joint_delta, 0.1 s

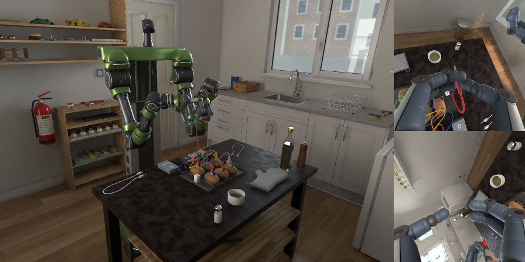R joints -3 28 117 54 -58 155, 672 -33 1223, 56 64 -52, -39 -36 -85, 34, tips 0 -26 129, 12 24 131, -12 25 131. L joints -4 26 133 57 -109 115, 554 66 1159, 58 -27 -77, -22 -96 17, 0, tips 0 7 128, 12 2 127, -12 -12 131. Torso joints 593. Base. Camera 1618 -719 1549, -78 54 -32, 57 82 2

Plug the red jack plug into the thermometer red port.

R500500500499500500501t500500500i500500500m500500500 L552494532540497621500t500497500i500499500m500516489 B500500500
